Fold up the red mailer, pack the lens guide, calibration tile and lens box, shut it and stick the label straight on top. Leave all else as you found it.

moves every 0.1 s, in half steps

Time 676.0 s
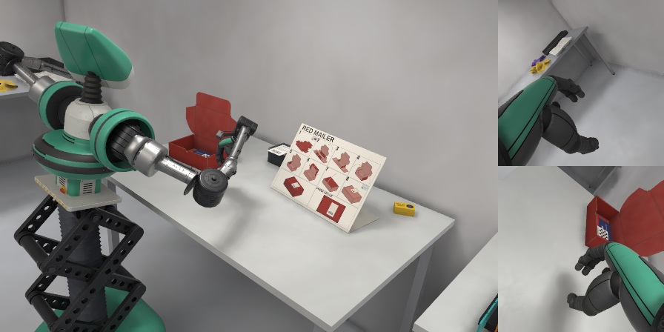C525 R489680637500600500446500584040t515519624i524574625m506574625r490540566l478539560e477657544 L319667764492597523535524409072t515497624i524410626m506409626r490460566l479461560e279595671

B490451432
R500500497 B488447427
B488444423
B487442420
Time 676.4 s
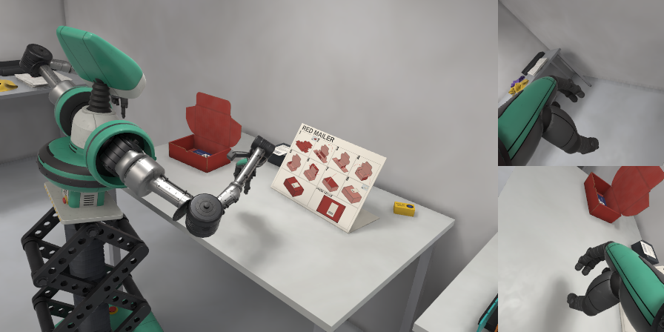C525 R505680590500600500465500594040t515519624i524574625m506574625r490540566l478539560e475657502 L367667750496597524515524404072t515497624i524410626m506409626r490460566l479461560e307595668

B487441419
B487441419
B488443421
B488446425
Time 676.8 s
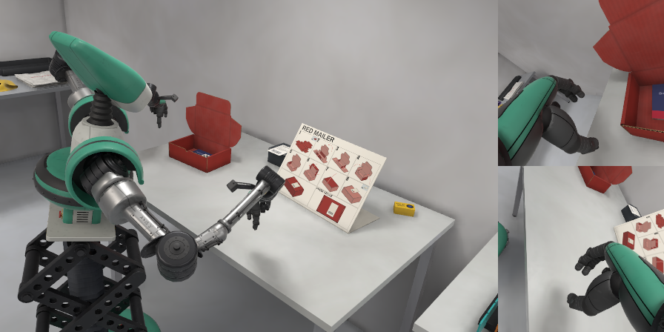C525 R512680534500600500487500599040t515519624i524574625m506574625r490540566l478539560e462657456 L415667723502597524492524403072t515497624i524410626m506409626r490460566l479461560e337594657

B489450431
B491454437
B492460444
B493466453
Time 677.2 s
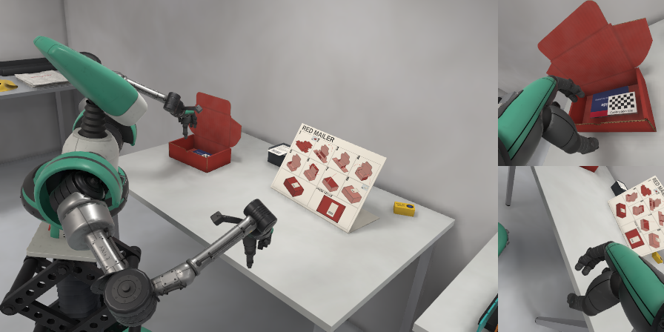C525 R508680490500600500506500600040t515519624i524574625m506574625r490540566l478539560e444657423 L447667693506597524474524407072t515497624i524410626m506409626r490460566l479461560e359594643

B495473463
B497480473
B498488483
B500495493
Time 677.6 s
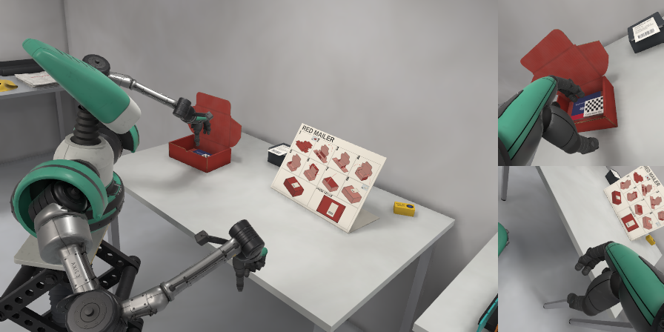C525 R503680470500600500515500599040t515519624i524574625m506574625r490540566l478539560e433657409 L460667678508597523466525409072t515497624i524410626m506409626r490460566l479461560e368594636

B503499494
B508499488
B514498480
B519497472
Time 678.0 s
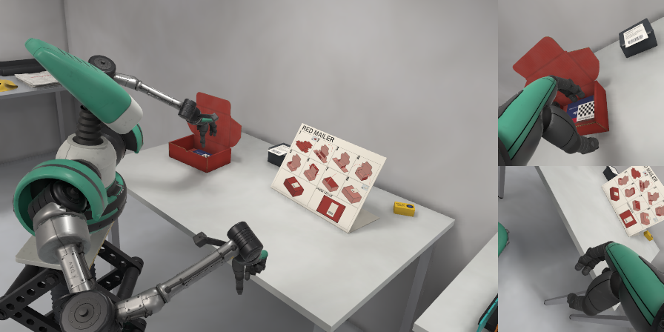C525 R504680466501600500518500598040t515519624i524574625m506574625r490540566l478539560e433657406 L468667675510597522463524410072t515497624i524410626m506409626r490460566l479461560e375594635

B523496464
B528496457
B532495451
B535494445
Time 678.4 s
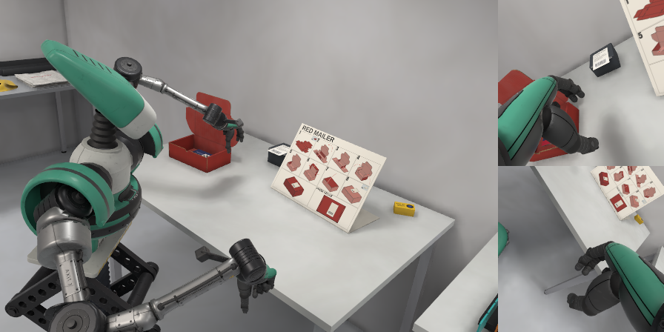C525 R508680450500600500530500595040t515519624i524574625m506574625r490540566l478539560e430657399 L498667662512597521452524416072t515497624i524410626m506409626r490460566l479461560e400594633

B538493440
B541492436
B543491433
B544491431
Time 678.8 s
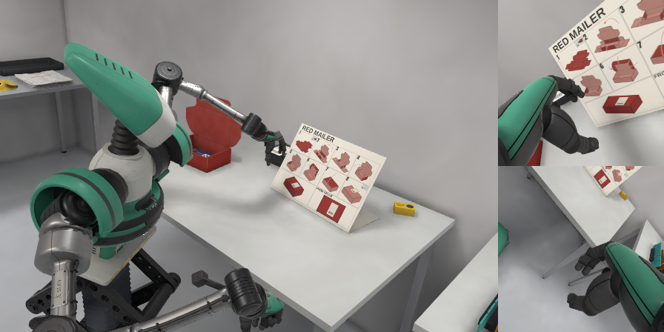C525 R510680424500600500547500588040t515519624i524574625m506574625r490540566l478539560e423657389 L539667634516597518438524426072t515497624i524410626m506409626r490460566l479461560e438594625

B545491429
B545491429
B545492430
B544492432
